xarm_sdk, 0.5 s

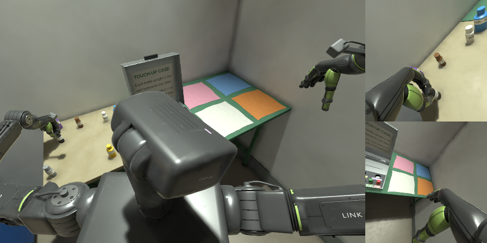R 314 -449 1198, 0 0 -100, 100 0 0, 96, tips 15 -12 123, 21 106 124, 4 106 125, -13 107 122, -28 104 102. L 471 592 860, 0 0 -100, -96 -27 0, 13, tips 15 -29 124, 24 -59 125, 6 -54 124, -10 -41 61, -21 -40 55. Base. Camera -129 -58 1497, 73 1 -68, 1 -100 -1
right.set_servo_cartesian([313.9, -449.1, 1197.9, 180.0, 0.0, 90.0])
right.set_gripper_position(850)
right.move_thumb(14.9, -12.0, 123.1)
right.move_index(21.1, 105.6, 124.2)
right.move_middle(3.9, 106.3, 125.3)
right.move_ring(-12.5, 106.7, 121.6)
right.move_little(-28.2, 104.4, 102.2)
left.set_servo_cartesian([470.8, 592.1, 859.5, 180.0, -0.3, -74.3])
left.set_gripper_position(113)
left.move_thumb(15.2, -28.9, 124.0)
left.move_index(23.7, -58.8, 125.0)
left.move_middle(5.7, -54.4, 124.0)
left.move_ring(-9.8, -40.5, 60.7)
left.move_little(-20.9, -40.0, 54.8)
base.move(0.0, 0.0, 0.0)

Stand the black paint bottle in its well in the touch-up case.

right.set_servo_cartesian([314.0, -449.1, 1197.9, 180.0, -0.1, 90.0])
left.set_servo_cartesian([470.6, 592.3, 870.4, 180.0, -0.3, -74.3])
left.set_gripper_position(0)
left.move_thumb(15.3, -39.0, 121.0)
left.move_index(22.5, -52.2, 122.5)
left.move_middle(5.5, -51.6, 122.6)
left.move_ring(-9.7, -41.8, 56.6)
left.move_little(-21.1, -40.8, 52.5)
